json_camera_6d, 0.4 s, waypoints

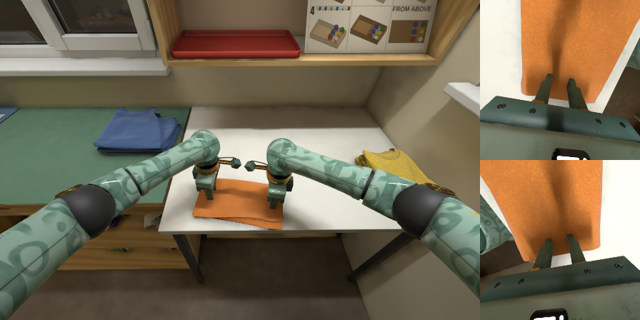R 108 131 673, 1 70 72, 15 -71 69, 30. L -96 107 698, 0 70 71, -14 71 -69, 30. Base. Head 0 46. Camera 1361, 0 -70 -72
{"right": {"position": [0.108, 0.131, 0.673], "rotation": [-0.988, -0.102, 0.112, 0.152, -0.711, 0.687], "gripper": 0.030}, "left": {"position": [-0.096, 0.107, 0.698], "rotation": [0.990, 0.104, -0.097, -0.142, 0.706, -0.694], "gripper": 0.030}, "base": [0.000, 0.000, 0.000], "head": [0.000, 0.800]}

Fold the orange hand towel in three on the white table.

{"right": {"position": [0.108, 0.134, 0.674], "rotation": [-0.990, -0.096, 0.107, 0.143, -0.711, 0.688], "gripper": 0.030}, "left": {"position": [-0.096, 0.112, 0.697], "rotation": [0.991, 0.098, -0.091, -0.134, 0.707, -0.694], "gripper": 0.030}, "base": [0.000, 0.000, 0.000], "head": [0.000, 0.800]}
